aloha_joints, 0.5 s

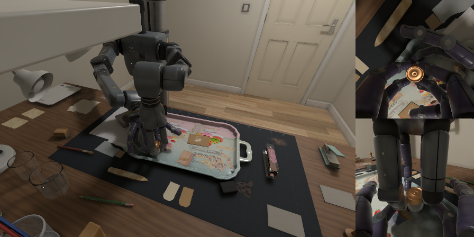R joints 81 -18 -82 35 -118 14 -75, 787 459 46, 63 74 -24, 76 -65 0, 151, tips 22 -99 172, 22 93 174, -22 28 177, -22 -26 176. L joints 91 32 -48 24 -130 107 -149, 787 457 50, -1 0 -100, -71 -71 1, 15, tips 23 17 174, 22 -17 174, -22 -19 174, -22 20 175. Torso joints 326. Camera 1192 692 506, -76 -27 -59, -35 94 3
[1.591, 0.561, -0.835, 0.417, -2.265, 1.872, -2.599, 0.10, 0.023, 0.017, 0.174, 0.022, -0.017, 0.174, -0.022, -0.019, 0.174, -0.022, 0.020, 0.175, 1.418, -0.321, -1.428, 0.608, -2.054, 0.239, -1.316, 1.00, 0.022, -0.099, 0.172, 0.022, 0.093, 0.174, -0.022, 0.028, 0.177, -0.022, -0.026, 0.176, 0.326]

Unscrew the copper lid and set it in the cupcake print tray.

[1.578, 0.566, -0.835, 0.429, -2.258, 1.866, -2.590, 0.00, 0.022, 0.000, 0.167, 0.022, 0.009, 0.162, -0.022, 0.009, 0.161, -0.022, -0.010, 0.161, 1.417, -0.327, -1.428, 0.598, -2.052, 0.237, -1.317, 1.00, 0.022, -0.099, 0.172, 0.022, 0.093, 0.174, -0.022, -0.015, 0.157, -0.022, 0.015, 0.156, 0.326]
